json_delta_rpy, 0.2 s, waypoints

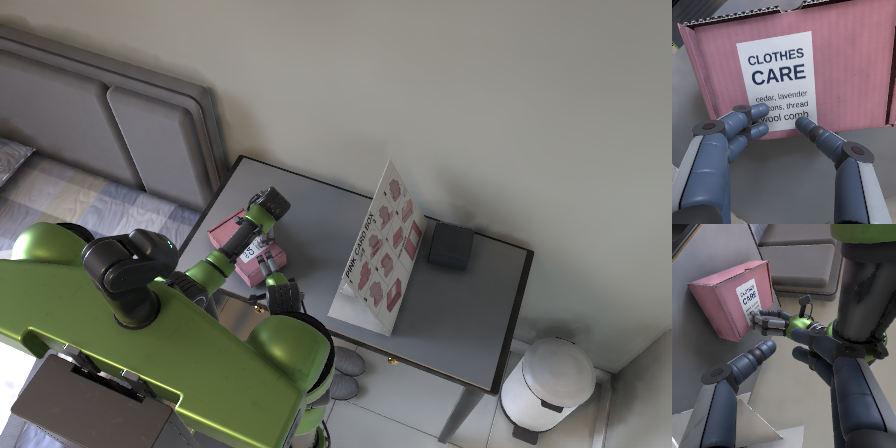R 455 51 226, 66 67 -34, 14 34 93, 16, tips 0 -17 146, 12 16 147, -12 16 146. L 597 157 91, -13 7 -99, 64 77 -3, 28, tips 0 21 144, 12 -24 147, -12 -24 145. Base. Camera -214 -413 1633, 51 20 -84, 38 -92 1

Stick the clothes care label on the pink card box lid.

{"right": {"position": {"x": 2.5, "y": 0.4, "z": -0.9}, "rotation": {"roll": -0.2, "pitch": 0.1, "yaw": 0.0}, "thumb": {"thumb_x": 0.0, "thumb_y": 0.4, "thumb_z": -0.2}, "index": {"index_x": 0.0, "index_y": -0.4, "index_z": 0.4}, "middle": {"middle_x": 0.0, "middle_y": 0.1, "middle_z": 0.0}}, "left": {"position": {"x": -1.4, "y": 2.5, "z": 8.8}, "rotation": {"roll": -0.2, "pitch": 0.9, "yaw": 0.2}, "grip": 0.25, "thumb": {"thumb_x": 0.0, "thumb_y": 4.3, "thumb_z": 1.5}, "index": {"index_x": 0.0, "index_y": 0.1, "index_z": 0.1}, "middle": {"middle_x": 0.0, "middle_y": -0.2, "middle_z": 1.1}}, "base": {"forward": 0.1, "left": -0.1, "turn_left": 0.0}}
